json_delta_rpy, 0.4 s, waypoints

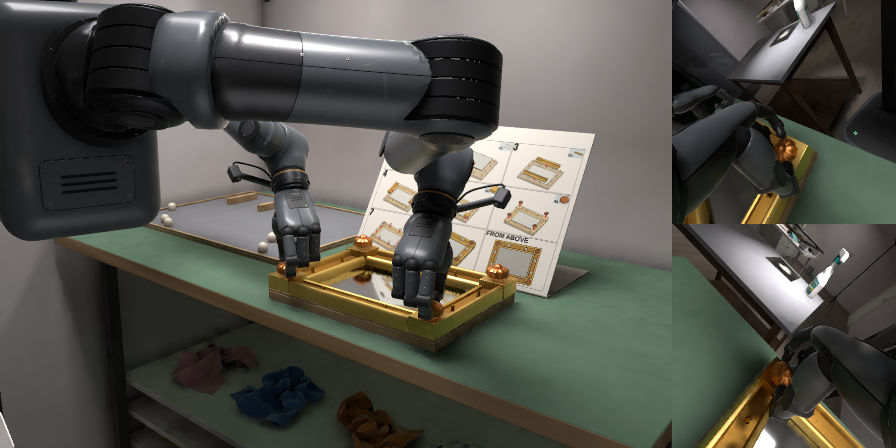R 466 -211 48, 0 -1 -100, -87 -49 1, 20, tips 17 21 108, 26 71 109, 6 44 75, -13 41 67. L 393 45 47, -1 -1 -100, 24 97 -1, 21, tips 17 -20 108, 26 -71 109, 6 -44 75, -13 -40 67. Base. Camera -112 -860 393, 53 81 -25, 84 -55 1

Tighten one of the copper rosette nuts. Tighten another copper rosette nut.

{"right": {"position": {"x": 0.2, "y": -0.7, "z": 0.0}, "rotation": {"roll": 0.0, "pitch": 0.0, "yaw": -6.5}, "grip": 0.02, "thumb": {"thumb_x": 1.9, "thumb_y": 17.2, "thumb_z": -5.8}, "index": {"index_x": -1.0, "index_y": -15.2, "index_z": -7.1}, "middle": {"middle_x": 0.0, "middle_y": 0.0, "middle_z": -3.0}, "ring": {"ring_x": 0.0, "ring_y": 0.0, "ring_z": -3.0}}, "left": {"position": {"x": 0.2, "y": 0.2, "z": 0.2}, "rotation": {"roll": 0.0, "pitch": 0.0, "yaw": -6.0}, "grip": 0.02, "thumb": {"thumb_x": 2.0, "thumb_y": -16.7, "thumb_z": -5.0}, "index": {"index_x": -1.0, "index_y": 14.5, "index_z": -6.2}, "middle": {"middle_x": 0.0, "middle_y": 0.0, "middle_z": -3.0}, "ring": {"ring_x": 0.0, "ring_y": 0.0, "ring_z": -3.0}}, "base": {"forward": 0.0, "left": 0.1, "turn_left": 0.0}}
